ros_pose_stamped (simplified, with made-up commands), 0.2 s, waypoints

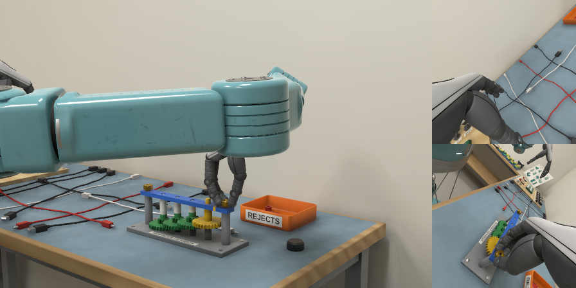R 533 -246 96, 0 -2 -100, -1 100 -2, 8, tips 14 37 124, 24 60 125, 6 59 125. L 459 292 206, 0 0 -100, -100 0 0, 96, tips 15 12 123, 21 -106 124, 4 -106 125. Base. Camera -269 -860 375, 77 61 -17, 62 -78 -1
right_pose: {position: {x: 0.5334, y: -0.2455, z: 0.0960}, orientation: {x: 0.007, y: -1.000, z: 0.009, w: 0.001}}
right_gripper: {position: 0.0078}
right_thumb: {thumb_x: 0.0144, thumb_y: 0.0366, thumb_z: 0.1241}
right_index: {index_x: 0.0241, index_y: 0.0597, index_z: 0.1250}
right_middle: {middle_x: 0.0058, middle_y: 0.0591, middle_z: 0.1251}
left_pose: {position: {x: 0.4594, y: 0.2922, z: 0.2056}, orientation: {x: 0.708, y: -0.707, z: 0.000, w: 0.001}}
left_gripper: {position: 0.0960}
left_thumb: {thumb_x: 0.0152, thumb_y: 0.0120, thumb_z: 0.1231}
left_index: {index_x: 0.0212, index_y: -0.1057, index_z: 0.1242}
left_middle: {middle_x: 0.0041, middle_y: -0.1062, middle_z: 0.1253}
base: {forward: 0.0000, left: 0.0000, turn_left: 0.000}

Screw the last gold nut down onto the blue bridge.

right_pose: {position: {x: 0.5329, y: -0.2443, z: 0.0970}, orientation: {x: -0.226, y: -0.974, z: 0.005, w: -0.001}}
right_gripper: {position: 0.0000}
right_thumb: {thumb_x: 0.0172, thumb_y: 0.0543, thumb_z: 0.1173}
right_index: {index_x: 0.0226, index_y: 0.0514, index_z: 0.1221}
right_middle: {middle_x: 0.0055, middle_y: 0.0500, middle_z: 0.1213}
left_pose: {position: {x: 0.4596, y: 0.2922, z: 0.2058}, orientation: {x: 0.708, y: -0.707, z: 0.000, w: 0.000}}
base: {forward: 0.0001, left: 0.0001, turn_left: 0.000}
